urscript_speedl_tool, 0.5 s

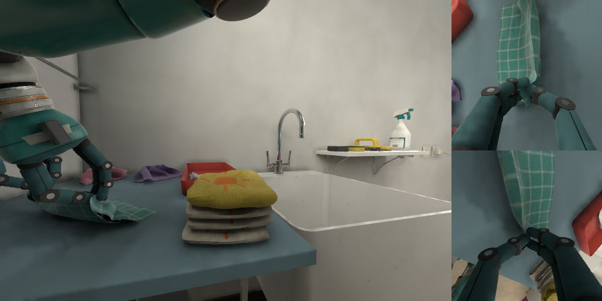R -237 92 262, 21 90 39, 33 -44 83, 0, tips 0 -5 143, 12 7 146, -12 6 147. L -395 91 322, 41 89 18, -36 34 -87, 0, tips 0 6 144, 12 -4 145, -12 -5 147. Base. Head -3 3. Camera 161, 0 5 100, 100 0 0

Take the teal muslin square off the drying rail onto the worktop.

speedl(in_tool([0.002, -0.083, 0.032, 0.08, 0.01, 0.00]), a=5) # right
rq_move(255) # right
set_thumb([0.000, 0.000, 0.000]) # right
set_index([0.000, 0.000, 0.000]) # right
set_middle([0.000, 0.000, 0.000]) # right
speedl(in_tool([-0.013, 0.078, 0.039, -0.06, 0.00, -0.03]), a=5) # left
rq_move(255) # left
set_thumb([0.000, 0.000, 0.000]) # left
set_index([0.000, 0.000, 0.000]) # left
set_middle([0.000, 0.000, 0.000]) # left
set_base([0.000, 0.000, 0.000])
set_head([0.00, 0.00])
